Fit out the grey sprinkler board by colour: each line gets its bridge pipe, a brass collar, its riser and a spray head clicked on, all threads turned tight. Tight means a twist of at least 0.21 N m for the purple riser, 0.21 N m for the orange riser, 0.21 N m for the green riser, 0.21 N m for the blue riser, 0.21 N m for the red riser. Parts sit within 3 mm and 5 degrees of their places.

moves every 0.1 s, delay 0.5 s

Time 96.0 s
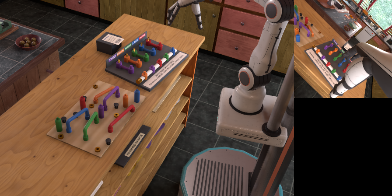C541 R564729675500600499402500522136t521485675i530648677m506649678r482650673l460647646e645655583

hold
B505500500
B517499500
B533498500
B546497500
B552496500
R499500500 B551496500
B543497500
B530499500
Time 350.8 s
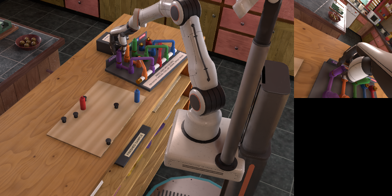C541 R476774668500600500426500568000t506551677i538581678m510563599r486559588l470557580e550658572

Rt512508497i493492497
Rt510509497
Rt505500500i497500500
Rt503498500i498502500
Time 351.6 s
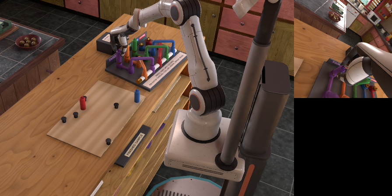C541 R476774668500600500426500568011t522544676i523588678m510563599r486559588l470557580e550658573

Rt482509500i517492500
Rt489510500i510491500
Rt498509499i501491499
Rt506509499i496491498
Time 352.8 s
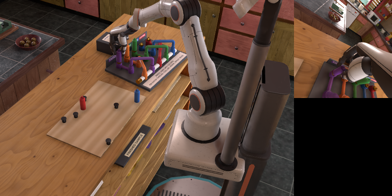C541 R476774668500600500426500568000t506551676i538581678m510563599r486559588l470557580e550658572

Rt511508498i494492498
Rt509509498
Rt504499500i498501500
Rt502496499i499504499
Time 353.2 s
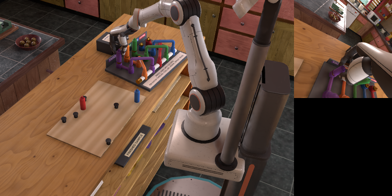C541 R476774668500600500426500567008t512546676i530586678m510563599r486559588l470557580e550658573

hold
Rt494498500i506502500
Rt485502500i513498500
Rt481507500i517493500
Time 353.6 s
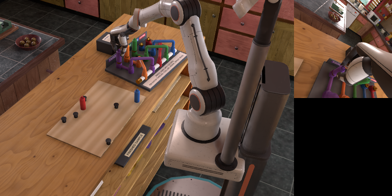C541 R476774668500600500426500568011t522544677i522588678m510563599r486559588l470557580e550658573

Rt486509500i513491500
Rt495509500i505491500
Rt503509500i498491499
Rt507510499i495491498
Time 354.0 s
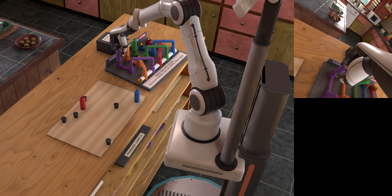C541 R476774668500600500426500568016t517541676i528591678m510563599r486559588l470557580e550658572

Rt508506500
Ri496494498
Rt509504499i495495497
Rt510504498i493496497
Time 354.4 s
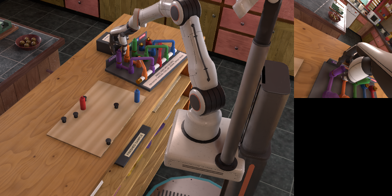C541 R476774668500600500426500568000t504551676i540581678m510563599r486559588l470557580e550658572

Rt512503498i492496497
Rt513504498i492495497
Rt513506498i492493497
Rt512508498i493492498
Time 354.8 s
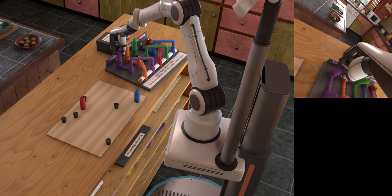C541 R476774668500600500426500568001t507551677i537582678m510563599r486559588l470557580e550658572

Rt510509498
Rt505500500i498500500
Rt503497499i499503499
Rt502496499i499504499
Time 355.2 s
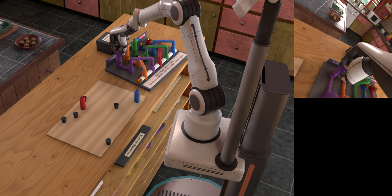C541 R476774668500600500426500567009t516545676i527587678m510563599r486559588l470557580e550658573

Rt497497499i503502499
Rt488500500i510500500
Rt482505500i516495500
Rt483509500i516492500
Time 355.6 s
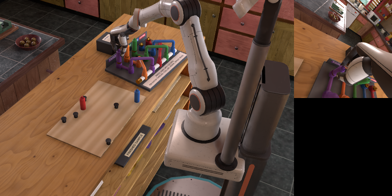C541 R476774668500600500426500568013t523543677i522590678m510563599r486559588l470557580e550658573

Rt491509500i509491500
Rt500509500i500491499
Rt506510499i495490498
Rt507509499i494491498
